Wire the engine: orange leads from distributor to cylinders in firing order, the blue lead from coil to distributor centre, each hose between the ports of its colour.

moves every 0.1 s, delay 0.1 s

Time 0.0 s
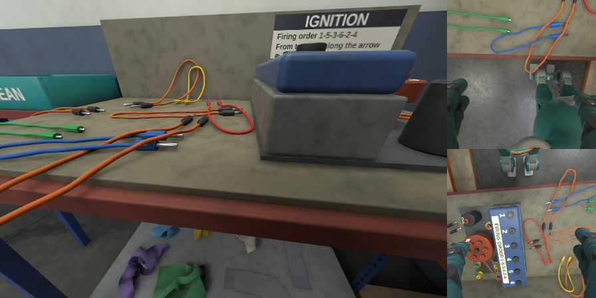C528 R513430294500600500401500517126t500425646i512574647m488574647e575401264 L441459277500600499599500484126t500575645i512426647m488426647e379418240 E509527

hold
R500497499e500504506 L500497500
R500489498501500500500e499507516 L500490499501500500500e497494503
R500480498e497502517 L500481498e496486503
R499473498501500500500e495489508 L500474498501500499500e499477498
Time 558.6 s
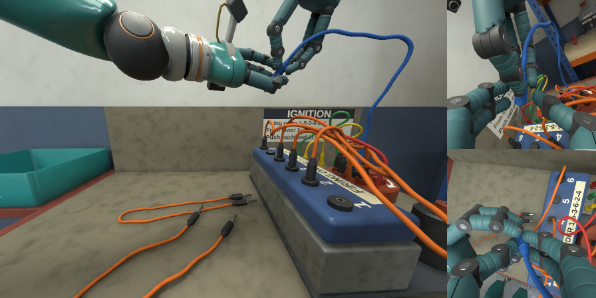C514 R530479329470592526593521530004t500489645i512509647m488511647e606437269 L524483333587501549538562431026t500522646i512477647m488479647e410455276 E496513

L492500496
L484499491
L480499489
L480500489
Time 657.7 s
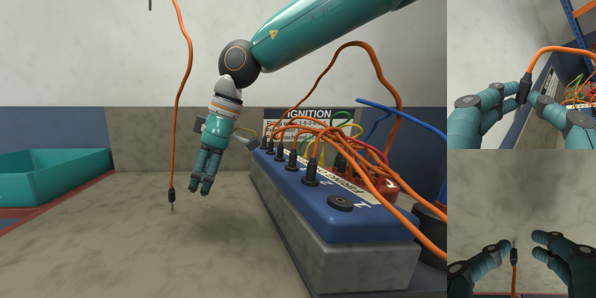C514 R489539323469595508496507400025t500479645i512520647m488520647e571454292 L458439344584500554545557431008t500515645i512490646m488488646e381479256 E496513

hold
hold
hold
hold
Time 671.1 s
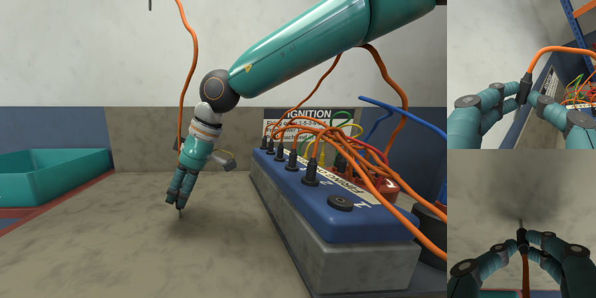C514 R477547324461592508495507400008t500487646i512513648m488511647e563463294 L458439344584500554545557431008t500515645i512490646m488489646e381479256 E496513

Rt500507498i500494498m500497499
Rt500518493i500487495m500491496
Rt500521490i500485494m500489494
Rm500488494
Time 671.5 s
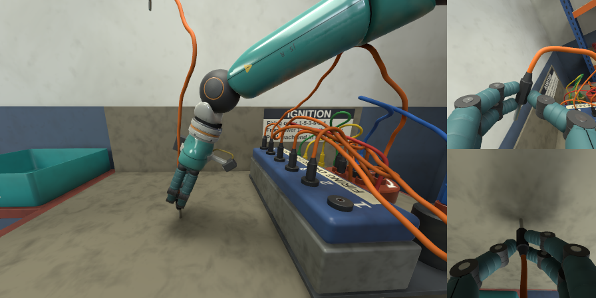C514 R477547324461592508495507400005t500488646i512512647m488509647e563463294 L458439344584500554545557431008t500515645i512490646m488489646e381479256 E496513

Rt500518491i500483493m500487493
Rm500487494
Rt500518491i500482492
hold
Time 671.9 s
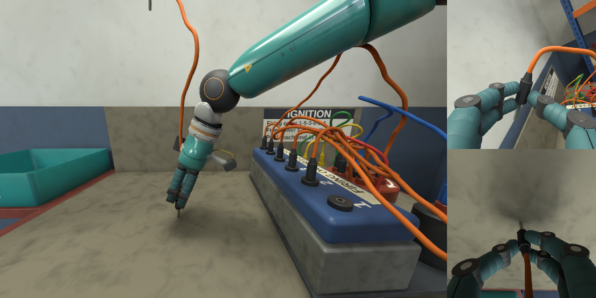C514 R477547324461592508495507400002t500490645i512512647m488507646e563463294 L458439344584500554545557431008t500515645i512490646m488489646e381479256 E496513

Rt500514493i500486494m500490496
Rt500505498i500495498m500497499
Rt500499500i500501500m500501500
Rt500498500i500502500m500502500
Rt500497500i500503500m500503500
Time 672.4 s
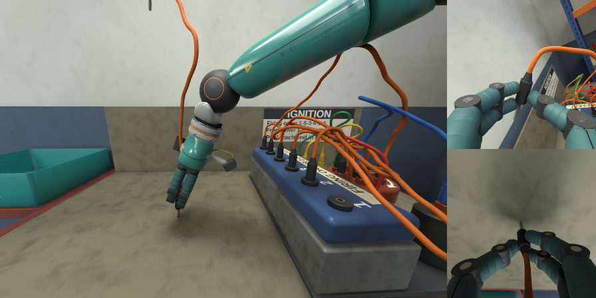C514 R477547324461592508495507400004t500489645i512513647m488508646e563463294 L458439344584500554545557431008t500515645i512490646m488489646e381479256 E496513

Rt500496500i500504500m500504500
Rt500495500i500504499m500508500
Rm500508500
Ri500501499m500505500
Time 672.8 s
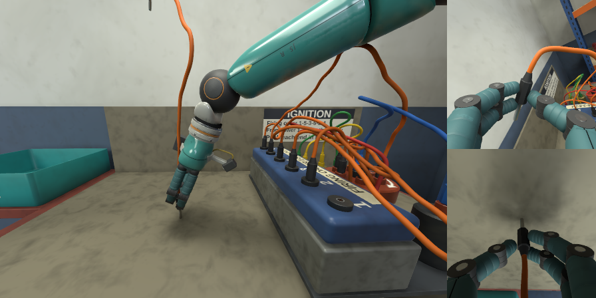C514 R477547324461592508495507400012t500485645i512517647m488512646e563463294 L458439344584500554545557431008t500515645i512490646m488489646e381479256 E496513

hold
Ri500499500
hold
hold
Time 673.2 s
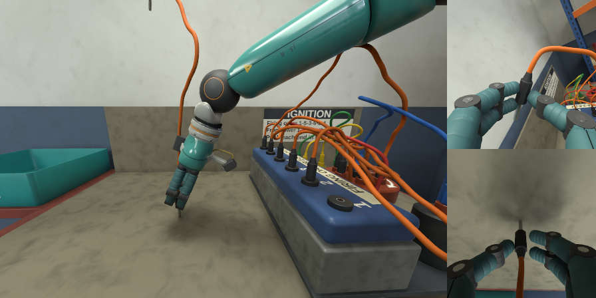C514 R477547324461592508495507400018t500483645i512518646m488517646e563463294 L458439344584500554545557431008t500515645i512490646m488489646e381479256 E496513

R500501500
R501501500500500499500
R501501500500500498500
R501500500500500498500
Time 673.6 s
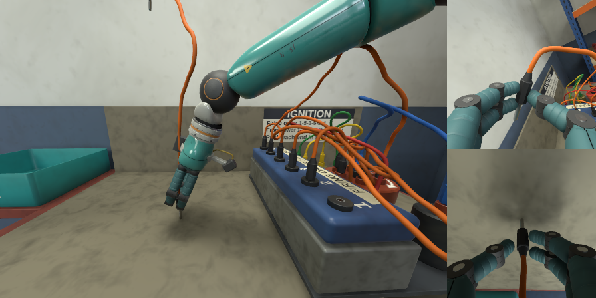C514 R477548324462592508495507400017t500483645i512517646m488517646e562463294 L458439344584500554545557431008t500515645i512490646m488489646e381479256 E496513

hold
hold
hold
hold
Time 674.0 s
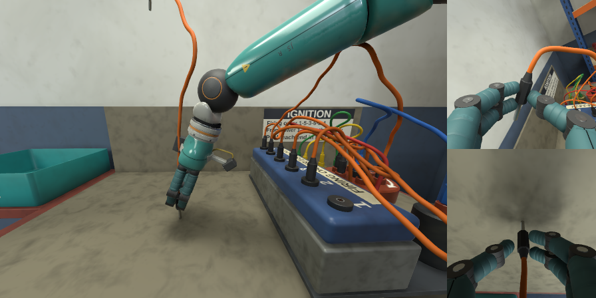C514 R477548324463593508496507400017t500483645i512517646m488517646e562462294 L458439344584500554545557431008t500515645i512490646m488489646e381479256 E496513

hold
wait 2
Rt500504500i500496500m500496500
R499500500
Ri500496500
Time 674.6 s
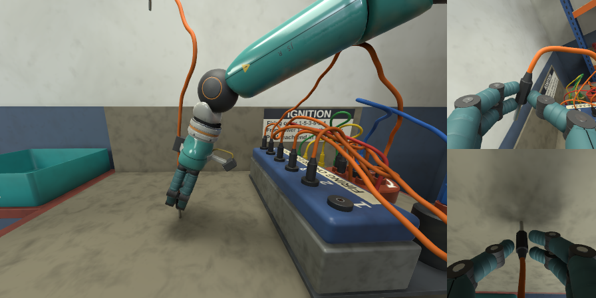C514 R477548324463593508496507400016t500483645i512516646m488516646e562462294 L458439344584500554545557431008t500515645i512490646m488489646e381479256 E496513

Rt500504500i500496500m500496500
Rt500504500i500496500m500496500
Ri500496500m500496500
Rt500501500i500499500m500499500
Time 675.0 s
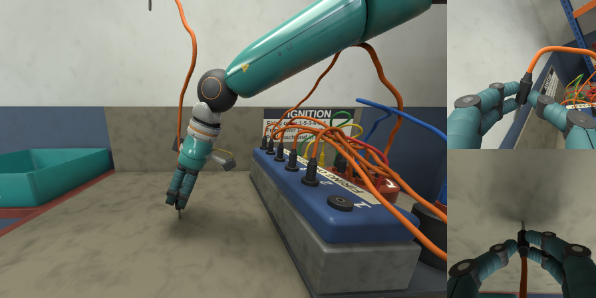C514 R477548324463593508496507400008t500487645i512512647m488513647e561462294 L458439344584500554545557431008t500515645i512490646m488489646e381479256 E496513

Rt500509496i500493497m500493497
Rt500518491i500487494m500486494
Rt500525486i500481491m500481491
Rt500523487
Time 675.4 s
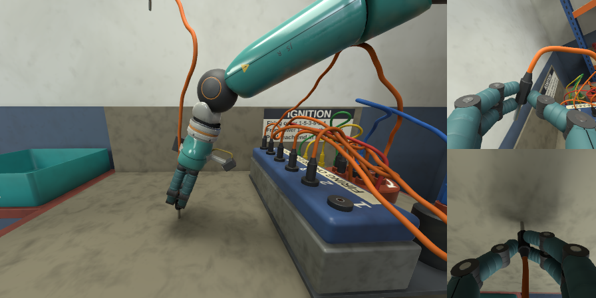C514 R477548324463593508496507400004t500490645i512510646m488511646e561462294 L458439344584500554545557431008t500515645i512490646m488489646e381479256 E496513

Ri500481491m500481491
Rt500521488
hold
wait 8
R501492501500500499500
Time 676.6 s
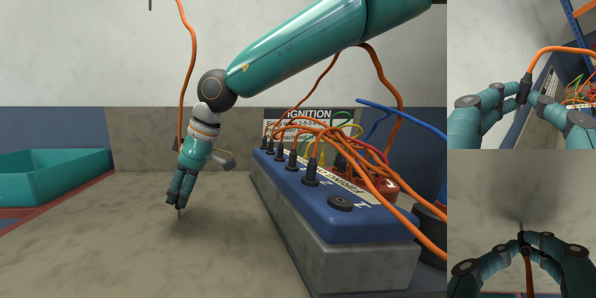C514 R477548324463593508496507400003t500491644i512510646m488511646e561462294 L458439344584500554545557431008t500515645i512490646m488489646e381479256 E496513

R503482502
R505470503500499498500
R507461504499499497500
R508454505499499496500 Lt500492497i500507497m500508496
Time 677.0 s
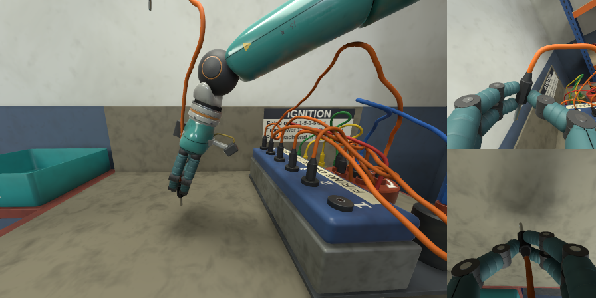C514 R479538325465593508496507400003t500491644i512510646m488511646e563458293 L458439344584500554545557431008t500515645i512490646m488489646e381479256 E496513

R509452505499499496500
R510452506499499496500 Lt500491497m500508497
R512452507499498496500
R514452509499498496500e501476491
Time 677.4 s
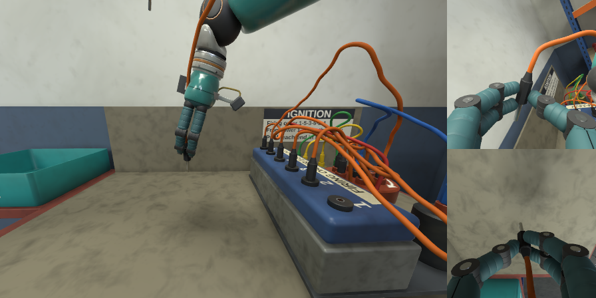C514 R483518327471595506498506400003t500491644i512510646m488511646e565449291 L458439344584500554545557431009t500516646i512490646m488489646e381479256 E496513

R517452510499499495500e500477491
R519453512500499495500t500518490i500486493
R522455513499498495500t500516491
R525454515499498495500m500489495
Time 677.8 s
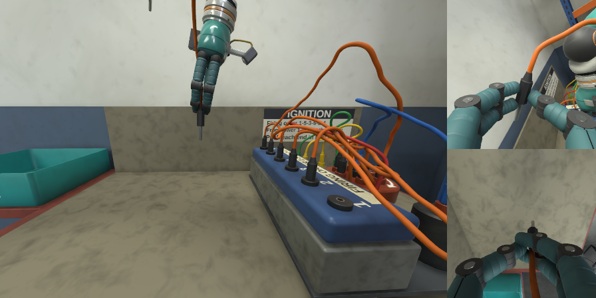C514 R491497332477597505501505400000t500498641i512501642m488503643e566440287 L458439344584500554545556431009t500516646i512490646m488489646e381479256 E496513

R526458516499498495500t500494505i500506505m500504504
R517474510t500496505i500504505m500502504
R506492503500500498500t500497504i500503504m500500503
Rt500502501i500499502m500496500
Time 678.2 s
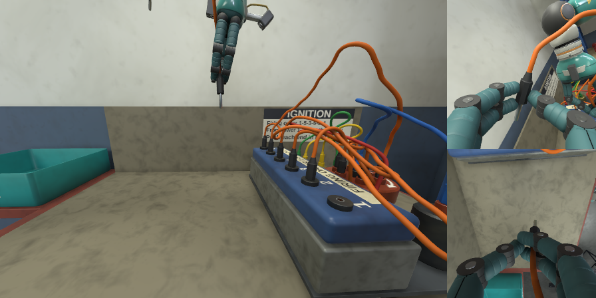C514 R499483337482598503503504400000t500494645i512504645m488506647e565435285 L458439344584500554545557431009t500516646i512490646m488489646e381479256 E496513

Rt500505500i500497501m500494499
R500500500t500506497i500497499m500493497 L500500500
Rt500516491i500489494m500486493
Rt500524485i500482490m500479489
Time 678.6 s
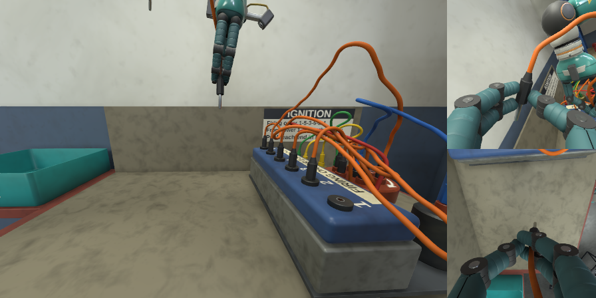C514 R500483337483598503503504400000t500496646i512502647m488504647e564435285 L458439344584500554545557431009t500516646i512490646m488489646e381479256 E496513

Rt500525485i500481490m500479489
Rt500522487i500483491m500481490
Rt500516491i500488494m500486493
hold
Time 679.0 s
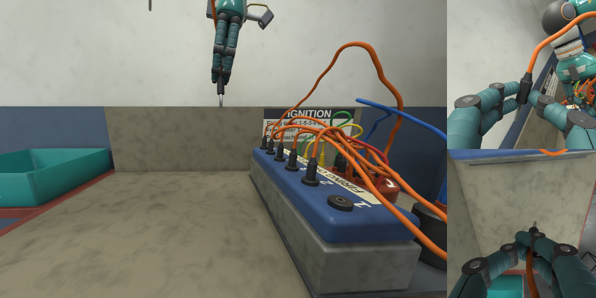C514 R500483337483598503503504400000t500499644i512501646m488501646e564435285 L458439344584500554545556431009t500516646i512490646m488489646e381479256 E496513

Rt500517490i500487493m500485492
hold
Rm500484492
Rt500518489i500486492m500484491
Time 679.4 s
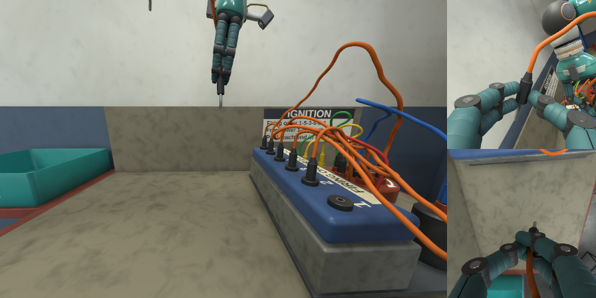C514 R500483337483598503503504400000t500498644i512501646m488502647e564435285 L458439344584500554545556431009t500516646i512490646m488489646e381479256 E496513

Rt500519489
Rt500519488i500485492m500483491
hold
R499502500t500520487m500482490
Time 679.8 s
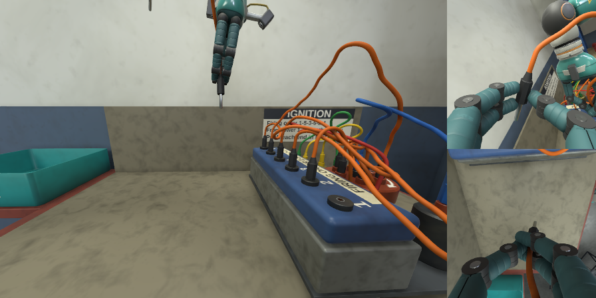C514 R500483337483598503503504400000t500499644i512501646m488501646e564435285 L458439344584500554545556431009t500516646i512490646m488489646e381479256 E496513

R495508499500500501500i500484491 L499500498499498501500
R491517499500501502500t500521487 L498500496498495502500
R485528498500501504500m500481490 L497499493497491504500
R480537497499501505500t500522486m500481489 L496499491496488505500
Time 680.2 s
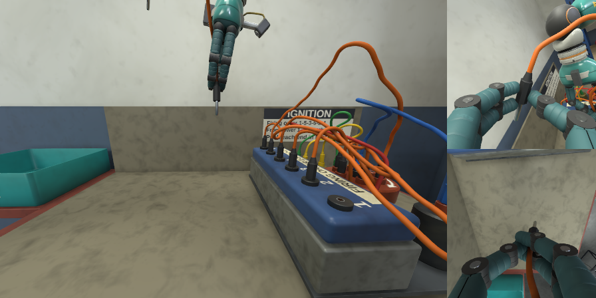C514 R496490336480598504502504400000t500499644i512501646m488501646e565438286 L457439343580504560548556432009t500516646i512490646m488489646e378474252 E496513

R478541497499501505500i500483490 L495499489496484505500
R479542497500502505500 L494500489496482504500
R482541497500502505500 L494500488497482503500
R484540497500501505500 L494500487499482501500
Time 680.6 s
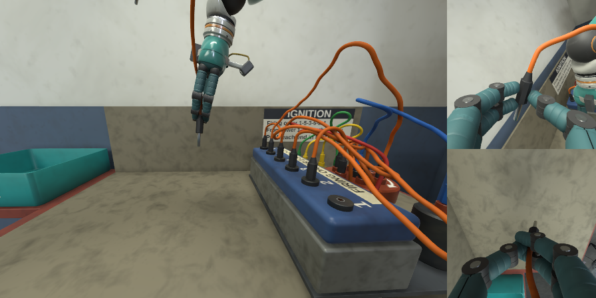C514 R487506335474596503500504400000t500499644i512500645m488501646e563444289 L455438339565511575558556441009t500516646i512490646m488489646e373462244 E496513

R486539498500501505500 L493499488501481500500e496486485
R487537498500502505500 L493498489502481499500e498492492
R489536498500502504500 L493497488504481498500e500500500
R490536498500501504500 L493498489505482497500e501505505
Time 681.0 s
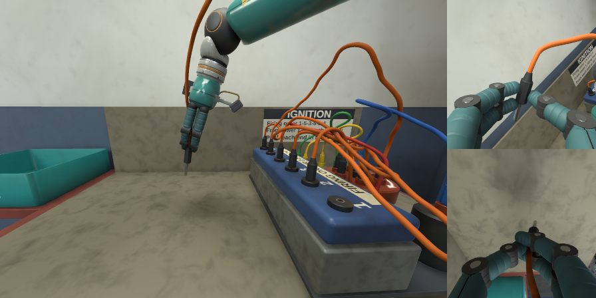C514 R481522334467594504498503400000t500499644i512500645m488501646e562453292 L452439333543511590571557459009t500516646i512490646m488489646e372455237 E496513

R490534498500501504500 L494498490506485497500e502504506
R491531498500501504500 L496497492506488497500
R494526498500501503500 L497500494504492498500
R496516500 L498499497503495498500
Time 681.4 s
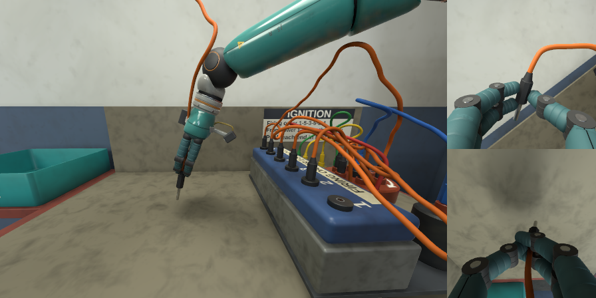C514 R477537333462592504496503400000t500499644i512500645m488501646e561462294 L450438330524502597580557479009t500516646i512490646m488489646e372457239 E496513

R497508500500500501500t500519488i500486492m500484491 L499499499
R499503500t500513493i500490495m500488494
Rt500509495i500493497m500491496 Lt500489495
Lt500487495i500508497m500509497
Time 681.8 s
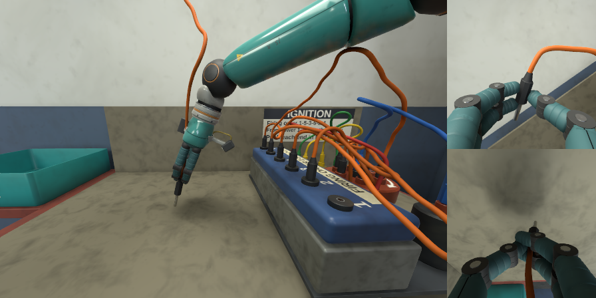C514 R476540333461592504496503400000t500499644i512501646m488501646e561465294 L449438329521500598581556483009t500516646i512490646m488489646e373458240 E496513

Rt500510495 Lt500486494i500509496m500510496
Rt500506497i500497498m500495497
Rt500493499i500509500m500508499
Rt500481501i500520501m500519500
